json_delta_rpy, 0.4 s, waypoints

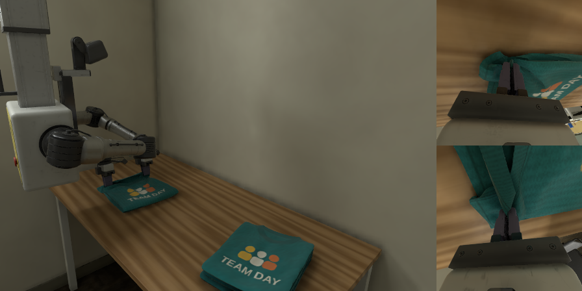R 278 191 44, 2 -17 -98, 11 -98 17, 4. L 496 216 45, 2 -17 -98, 11 -98 18, 4. Base. Camera -117 -1259 690, 58 76 -29, 80 -60 3

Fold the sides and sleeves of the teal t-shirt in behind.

{"right": {"position": {"x": 3.1, "y": -27.3, "z": 56.1}, "rotation": {"roll": 0.2, "pitch": 0.1, "yaw": 0.1}}, "left": {"position": {"x": 3.0, "y": -26.7, "z": 53.8}, "rotation": {"roll": 0.0, "pitch": -0.1, "yaw": 0.0}}}
